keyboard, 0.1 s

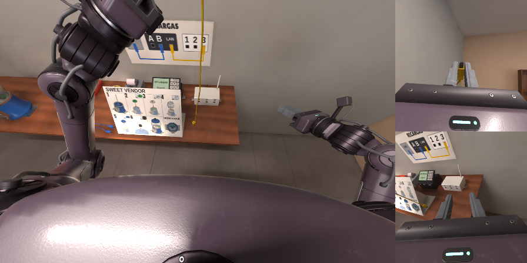R 342 414 327, -37 40 84, 93 21 31, 34. L -19 16 277, 79 -57 24, 29 0 -96, 13. Base. Camera 767, 0 88 48, 100 0 0

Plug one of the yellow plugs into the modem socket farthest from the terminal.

L> x13 B 0 -3 0.0
